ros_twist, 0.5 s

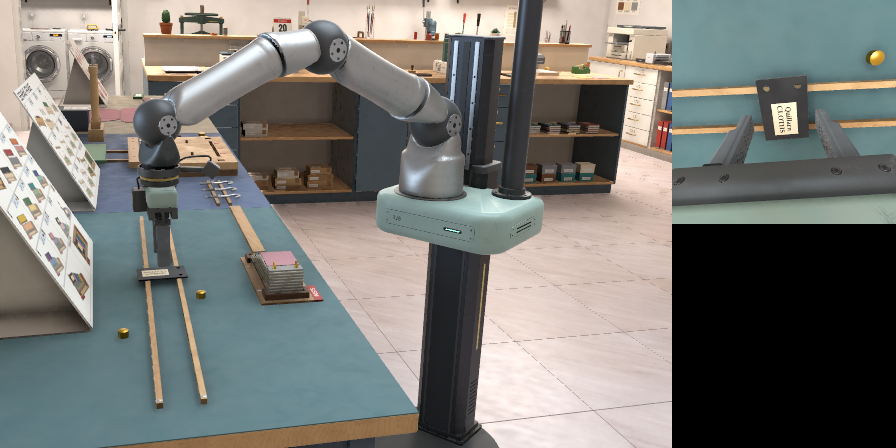R 711 -139 48, -1 0 -100, 59 81 0, 66. Camera 1544 837 471, -78 -57 -28, -60 80 4

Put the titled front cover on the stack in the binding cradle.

twist: {linear: {x: 0.000, y: -0.001, z: -0.055}, angular: {x: 0.00, y: 0.00, z: 0.00}}
gripper: {position: 0.066}
